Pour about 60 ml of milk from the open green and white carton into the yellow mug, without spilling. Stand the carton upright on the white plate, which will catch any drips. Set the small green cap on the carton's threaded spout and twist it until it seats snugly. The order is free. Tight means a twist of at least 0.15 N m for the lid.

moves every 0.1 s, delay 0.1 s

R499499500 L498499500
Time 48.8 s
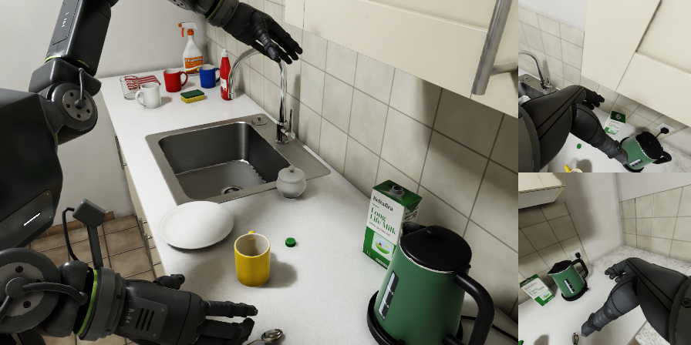C531 R486591332538560570586504449080t513490603i518589604m503590605r489590602l476588586e408586253 L511549429564561453455480413081t513510603i518411604m503411605r489410602l476412586e416524479

L499502499500501500500
L501507499500502499500
L504516497500505498500
L508526495500509497500
L512539493500513496500
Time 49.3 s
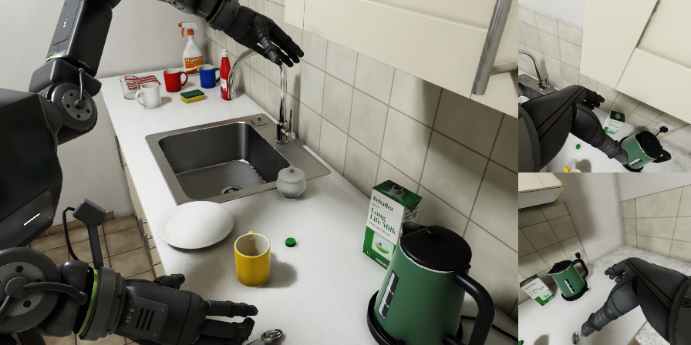C531 R486591332538560570586504449080t513490603i518589604m503590605r489590602l476588586e408586253 L512551429564560452453481414081t513510603i518411604m503411605r489410602l476412586e417525480

L516550492500516495500
L519558491499518494500e523539518
L520560490499519494500e523540516
R498500500 L523558494498518495500e524539512
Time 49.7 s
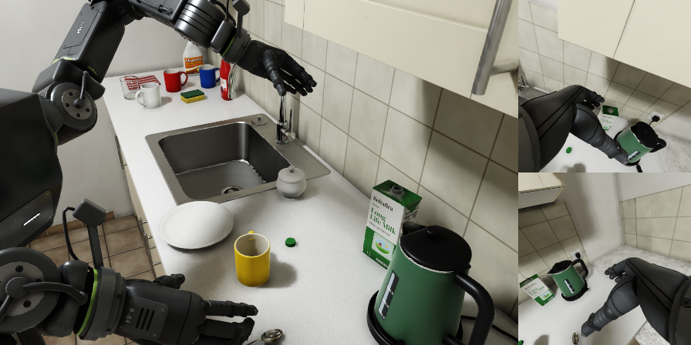C531 R486591332538560570586504449080t513490603i518589604m503590605r489590602l476588586e408586253 L517566426558557442438484423081t513510603i518411604m503411605r489410602l476412586e423536486

L527553499496515498500e524535508
L535543509494510501500
L542535518492504504500
L549526527490499507500
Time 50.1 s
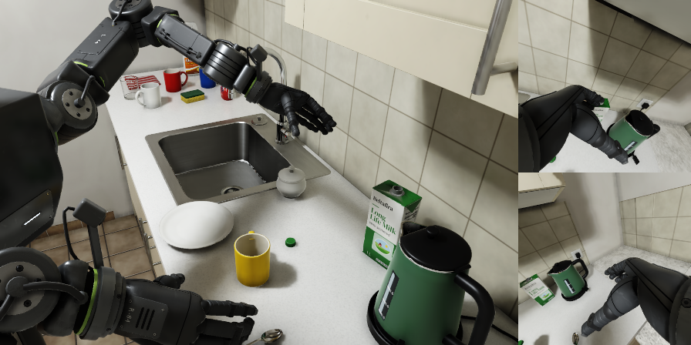C531 R486591332538560570586504449080t513490603i518589604m503590605r489590602l476588586e408586253 L528586425547552428424482438081t513510603i518411604m503411605r489410602l476412586e433550489

L553519533488496509500
L557514538487494510500
L557512542486492511500e540599487
L554515543486492511500e544604474
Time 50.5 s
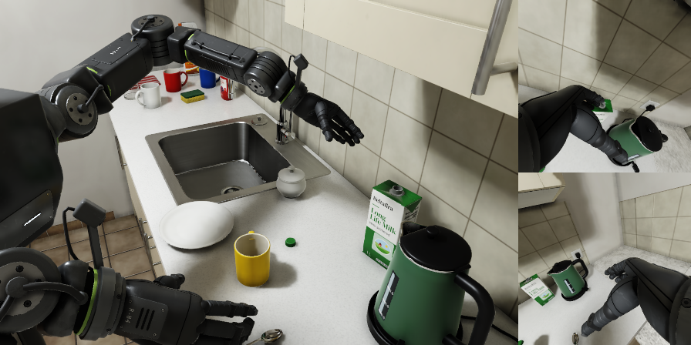C531 R486591332538560570586504449080t513490603i518589604m503590605r489590602l476588586e408586253 L544592434544547424428468439081t513510603i518411604m503411605r489410602l476412586e441560489

L551517538486494511500e546581462
L543520532487495507500e539548464
L534520529488496502500
L519523529489496495500
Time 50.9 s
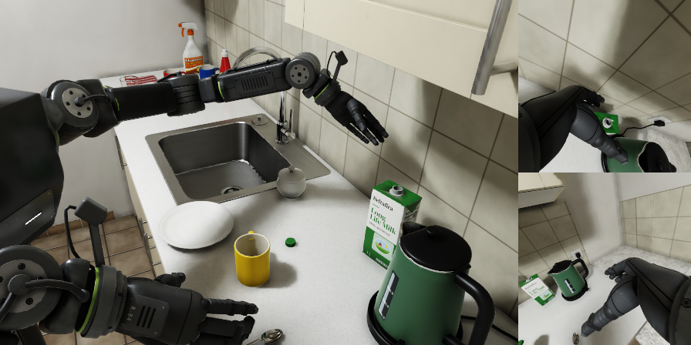C531 R486591332538560570586504449080t513490603i518589604m503590605r489590602l476588586e408586253 L562597448544540420437450440081t513510603i518411604m503410605r489410602l476412586e455589480

L506526530490496488500
L494530530491497483500
L488532530492497479500
L486533524495497478500
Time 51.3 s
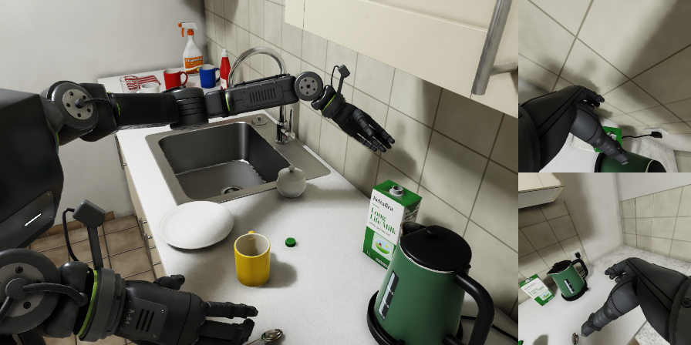C531 R486591332538560570586504449080t513490603i518589604m503590605r489590602l476588586e407586253 L567605458550525417434450445081t513510603i518411604m503410605r489410602l476412586e454596478

L486535517498498479500
L489537506504499482500
L492539495509500484500
L496541484514501486500
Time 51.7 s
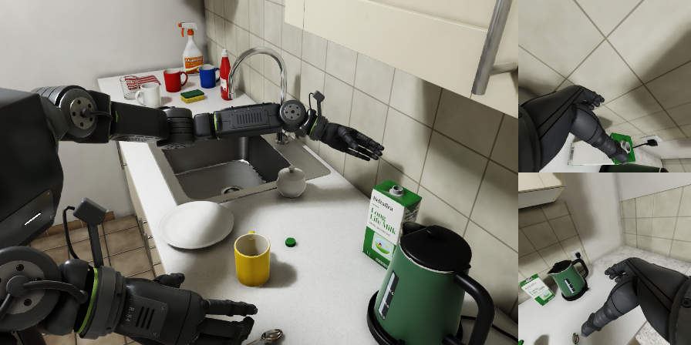C531 R486591332538560570586504450080t513490603i518589604m503590605r489590602l476588586e407586253 L563618464556510418423468444081t513510603i518411604m503410605r489410602l476412586e446613474

L499541475517502488500
L500538472518502490500
L501532473517501492500
L500525479513501494500
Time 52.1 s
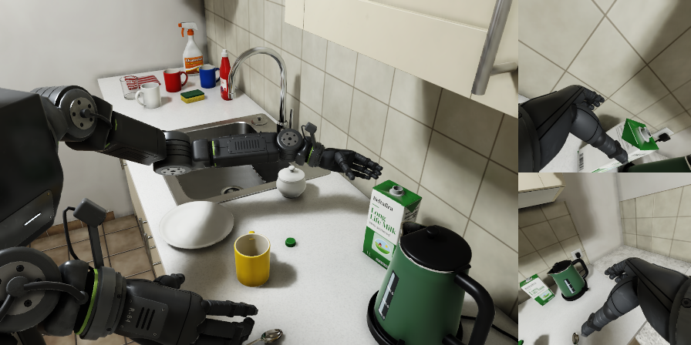C531 R486591332538560570586504449080t513490603i518589604m503590605r489590602l476588586e408586253 L563631458556516419420487442081t513510603i518411604m503410605r489410602l476412586e446621467

L500517485509501496500
L499510491506501498500
hold
hold
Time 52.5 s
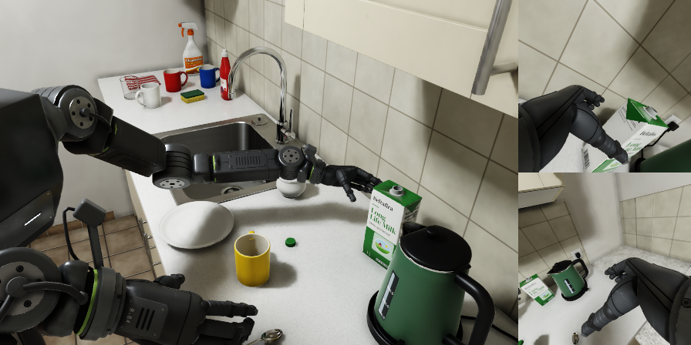C531 R486591332538560570586504449080t513490603i518589604m503590605r489590602l476588586e408586253 L564639452556524421419499442081t513510603i518411604m503410605r489410602l476412586e446626462

hold
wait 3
L498498499
L497497499
hold
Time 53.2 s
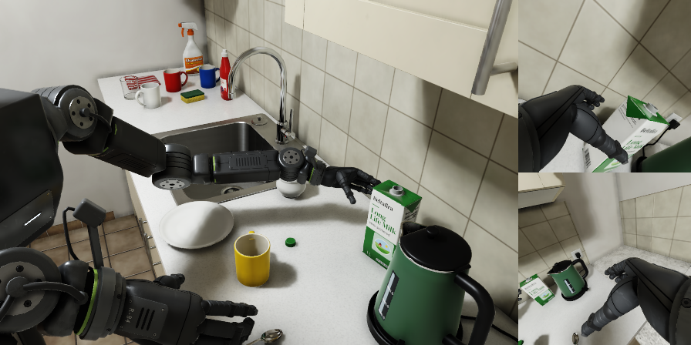C531 R486591332538560570586504449080t513490603i518589604m503590605r489590602l476588586e408586253 L563639452556525421418500442081t513510603i518411604m503410605r489410602l476412586e446626462

hold
hold
hold
L501500497i500502501m500501500r500505500l500503502
L503502494t500489503i500505502m500503501
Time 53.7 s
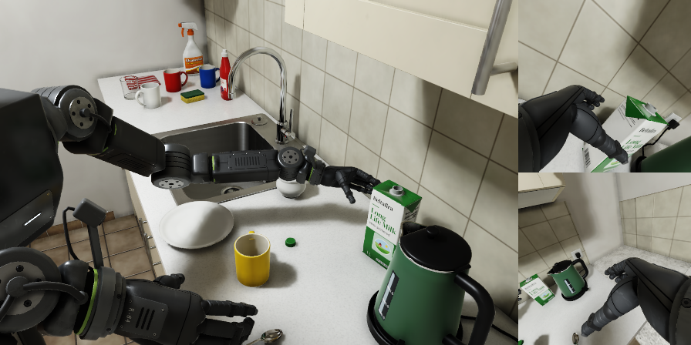C531 R486591332538560570586504449080t513490603i518589604m503590605r489590602l476588586e408586253 L563639452556525421419500442081t513510603i518411604m503410605r489410602l476412586e446626462

L506505489500500499500t500498501i500502501m500502500r500501500l500501501
L509508484t500493502i500504501m500503500r500501500l500501500
L513510480t500480502i500511502m500507500
L515512477t500499500i500499500m500500499r500501500
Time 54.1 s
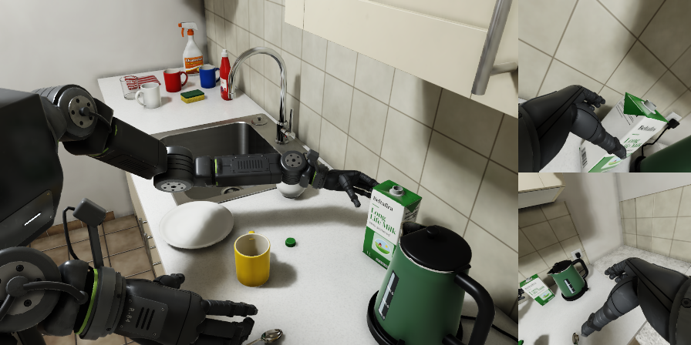C531 R486591332538560570586504449080t513490603i518589604m503590605r489590602l476588586e408586253 L565640449556524421418500442079t513505605i518415606m503413605r490413602l476415587e448626459

L515512477t500507498i500497499m500499500
L513511479t500513498m500498500
L510508483
L506506488t500502500i500497499
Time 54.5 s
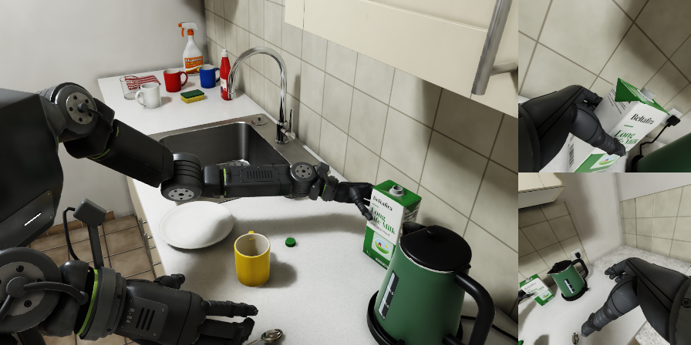C531 R486591332538560570586504449080t513490603i518589604m503590605r489590602l476588586e408586253 L571645442556524421418501442077t513505605i518417606m503414605r490414602l477418589e454627452

hold
L500501496t500495501m500501500r500504500l500501500
Lt500488502i500501500m500502500
Lt500483503i500505501m500504500
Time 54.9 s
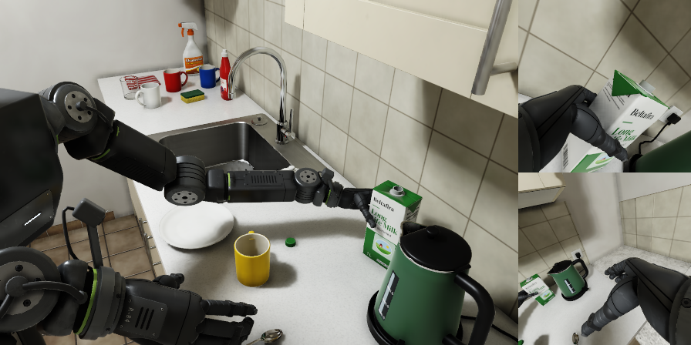C531 R485591332538560570586504449080t513490603i518589604m503590605r489590602l476588586e408586253 L573646439556524421418500442079t513507604i518417606m503415605r490415602l477418589e456627448

Lt499489502i500503501
Lt499497501i500499500m500501500r500501500
Lt499492501i500505501m500501500
Lt500484501i499511502m500503500
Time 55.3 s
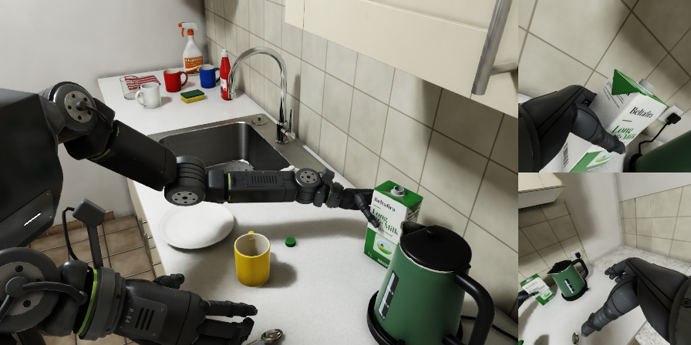C531 R486591332538560570586504449080t513490603i518589604m503590605r489590602l476588586e408586253 L573647439556524421418500442071t513501606i518416606m503418605r490419602l478421590e456627448

L499497500t500483501i499512502
L499495500t500484500i500512501m500504500r500502500l499499500
L498490500i500512501m500503500
L498484500
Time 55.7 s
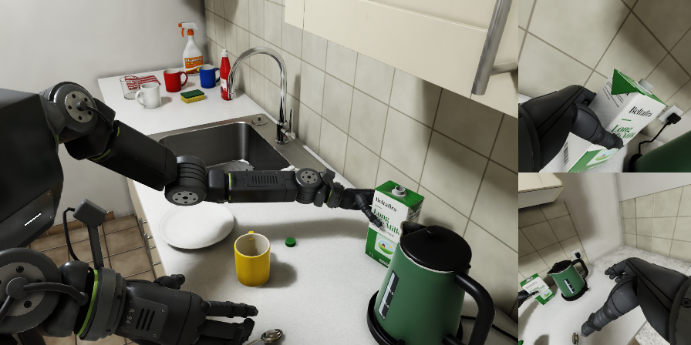C531 R486592332538560570586504449080t513490603i518589604m503590605r489590602l476588586e408586253 L573646438556524421418500442059t513494606i517422607m503421605r490419602l478421590e456627449

L498478500t501487499i500510500m500503500r500503500l500501500
L498475500t503486499i500511500m500504500
L497477499
L497481499t505485499i500512500m500505500r500502500l500502501e500493512
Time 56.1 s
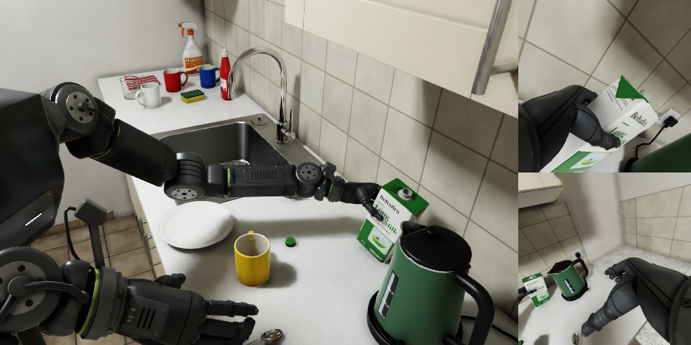C531 R486591332538560570586504450080t513490603i518589604m503590605r489590602l476588586e408586253 L573640439556524421419500442055t510492606i517425607m503423605r490422602l477422590e455625453

L498487499e501494508
hold
hold
hold
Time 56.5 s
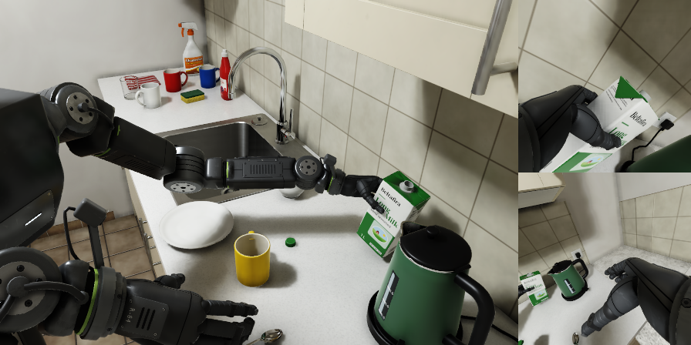C531 R486591332538560570586504449080t513490603i518589604m503590605r489590602l476588586e408586253 L573637439556524421419500442055t511492606i517425607m503424606r490424602l477423591e454624456

hold
Lt504484498r500502500
hold
L497497499
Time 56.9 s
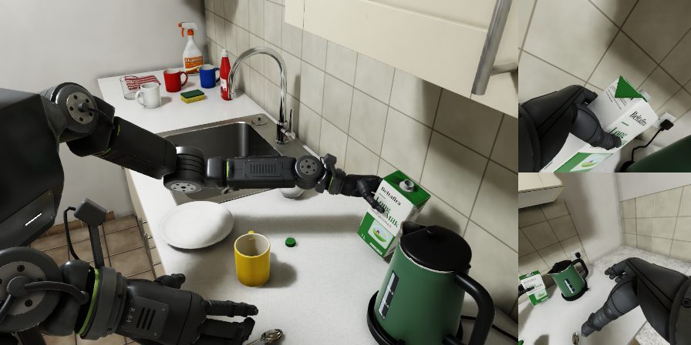C531 R486591332538560570586504449080t513490603i518589604m503590605r489590602l476588586e407586253 L573637439556524421418500442055t512492606i517425607m503425606r490424602l477424591e454624456

Lt504482497i501513499m500505499r500503500l500502500
hold
Lt504481497i500514499m500506499r500503500l500503500
hold
